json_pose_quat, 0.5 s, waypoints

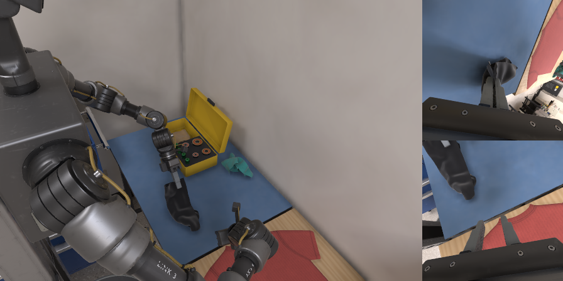R 473 -199 124, 13 54 -83, 97 -24 -1, 33. L 440 118 89, 1 -60 -80, -1 -80 60, 2. Base. Camera 88 -672 1072, 41 64 -65, 85 -52 3
{"right": {"position": [0.473, -0.199, 0.124], "rotation": [0.180, -0.753, -0.591, -0.225], "gripper": 0.033}, "left": {"position": [0.440, 0.118, 0.089], "rotation": [0.319, 0.948, -0.003, 0.004], "gripper": 0.002}, "base": [0.000, 0.000, 0.000]}

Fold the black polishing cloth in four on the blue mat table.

{"right": {"position": [0.471, -0.173, 0.106], "rotation": [0.157, -0.766, -0.590, -0.202]}, "left": {"position": [0.440, 0.159, 0.046], "rotation": [0.364, 0.931, -0.003, 0.001], "gripper": 0.005}, "base": [0.000, 0.000, -0.001]}
